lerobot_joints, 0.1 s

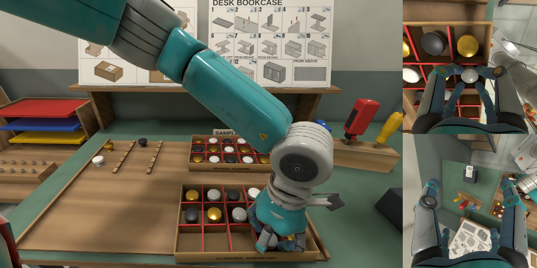R joints 128 21 -92 57 -71 105 147, 496 -43 569, 24 -34 -91, 4 94 -34, 126, tips 0 -73 123, 72 0 123, 0 72 123, -72 0 123. L joints 69 20 -99 87 -110 62 -10, 372 50 50, 0 -1 -100, -13 -99 1, 33, tips 0 23 123, 24 0 123, 0 -23 123, -23 0 123. Torso joints 589. Base. Head 37 32. Camera 148 54 405, 68 51 -53, 60 -80 0
{"right_j1.pos": 128.1, "right_j2.pos": 20.9, "right_j3.pos": -92.2, "right_j4.pos": 57.1, "right_j5.pos": -71.4, "right_j6.pos": 105.0, "right_j7.pos": 146.5, "right_grip.pos": 100, "right_thumb_x.pos": 0.0, "right_thumb_y.pos": -72.6, "right_thumb_z.pos": 123.2, "right_index_x.pos": 72.4, "right_index_y.pos": 0.0, "right_index_z.pos": 123.3, "right_middle_x.pos": 0.0, "right_middle_y.pos": 72.4, "right_middle_z.pos": 123.3, "right_ring_x.pos": -72.4, "right_ring_y.pos": 0.0, "right_ring_z.pos": 123.3, "left_j1.pos": 69.3, "left_j2.pos": 20.4, "left_j3.pos": -98.7, "left_j4.pos": 87.1, "left_j5.pos": -110.1, "left_j6.pos": 61.8, "left_j7.pos": -10.4, "left_grip.pos": 26, "left_thumb_x.pos": 0.0, "left_thumb_y.pos": 23.4, "left_thumb_z.pos": 123.3, "left_index_x.pos": 23.9, "left_index_y.pos": 0.0, "left_index_z.pos": 122.7, "left_middle_x.pos": 0.0, "left_middle_y.pos": -23.1, "left_middle_z.pos": 123.1, "left_ring_x.pos": -23.0, "left_ring_y.pos": 0.0, "left_ring_z.pos": 122.7, "t1.pos": 588.8, "forward.pos": 0.0, "left.pos": 0.0, "turn_left.pos": 0.0, "pan.pos": 37.0, "tilt.pos": 32.1}

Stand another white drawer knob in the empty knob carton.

{"right_j1.pos": 128.1, "right_j2.pos": 20.9, "right_j3.pos": -92.2, "right_j4.pos": 57.1, "right_j5.pos": -71.4, "right_j6.pos": 105.0, "right_j7.pos": 146.5, "right_grip.pos": 100, "right_thumb_x.pos": 0.0, "right_thumb_y.pos": -72.5, "right_thumb_z.pos": 123.2, "right_index_x.pos": 72.3, "right_index_y.pos": 0.0, "right_index_z.pos": 123.3, "right_middle_x.pos": 0.0, "right_middle_y.pos": 72.3, "right_middle_z.pos": 123.3, "right_ring_x.pos": -72.3, "right_ring_y.pos": 0.0, "right_ring_z.pos": 123.3, "left_j1.pos": 69.6, "left_j2.pos": 20.7, "left_j3.pos": -98.5, "left_j4.pos": 87.7, "left_j5.pos": -109.9, "left_j6.pos": 62.1, "left_j7.pos": -10.3, "left_grip.pos": 27, "left_thumb_x.pos": 0.0, "left_thumb_y.pos": 22.9, "left_thumb_z.pos": 123.2, "left_index_x.pos": 23.5, "left_index_y.pos": 0.0, "left_index_z.pos": 122.7, "left_middle_x.pos": 0.0, "left_middle_y.pos": -23.0, "left_middle_z.pos": 123.1, "left_ring_x.pos": -22.6, "left_ring_y.pos": 0.0, "left_ring_z.pos": 122.6, "t1.pos": 588.8, "forward.pos": 0.0, "left.pos": 0.0, "turn_left.pos": 0.0, "pan.pos": 37.0, "tilt.pos": 32.1}
